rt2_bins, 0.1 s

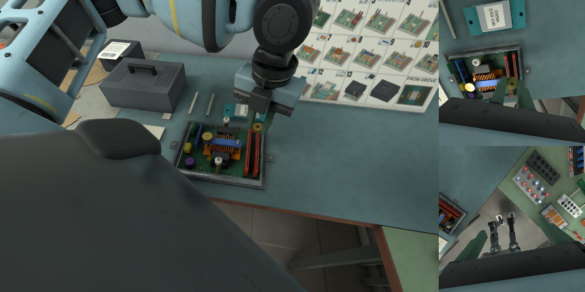R 387 -192 316, 0 0 -100, 0 -100 0, 110. L 453 175 103, 0 1 -100, 23 -97 -1, 23. Base. Head 43 54. Camera 198 50 400, 43 40 -81, 69 -73 0

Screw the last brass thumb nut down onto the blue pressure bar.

0 128 128 128 128 128 128 0 121 132 126 127 129 147 212 128 128 128 128 128
